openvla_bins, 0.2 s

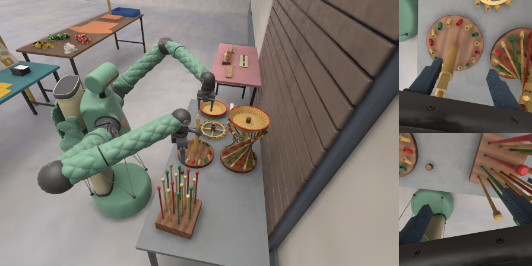R -92 94 1035, -6 75 66, 19 65 -73, 110. L 37 -161 1366, -6 75 66, 99 15 -9, 70. Base. Camera 1868, 5 -75 -66

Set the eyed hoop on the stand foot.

128 128 128 128 128 128 255 144 128 163 128 126 127 163 128 128 128
